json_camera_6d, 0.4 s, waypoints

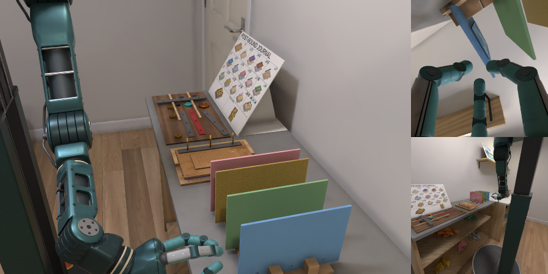R 15 221 681, 97 -12 21, -12 -99 0, 24, tips 0 -20 153, 18 10 153, -17 10 153. Base. Camera 630, 0 -87 -49
{"arm": {"position": [0.015, 0.221, 0.681], "rotation": [-0.210, 0.023, 0.977, -0.124, -0.992, -0.003], "gripper": 0.024, "thumb": [0.000, -0.020, 0.153], "index": [0.018, 0.010, 0.153], "middle": [-0.017, 0.010, 0.153]}, "base": [0.000, 0.000, 0.000]}

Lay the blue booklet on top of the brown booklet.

{"arm": {"position": [0.073, 0.212, 0.694], "rotation": [-0.218, 0.024, 0.976, -0.129, -0.992, -0.004], "gripper": 0.024, "thumb": [0.000, -0.020, 0.153], "index": [0.018, 0.011, 0.153], "middle": [-0.018, 0.011, 0.153]}, "base": [0.000, 0.000, 0.000]}
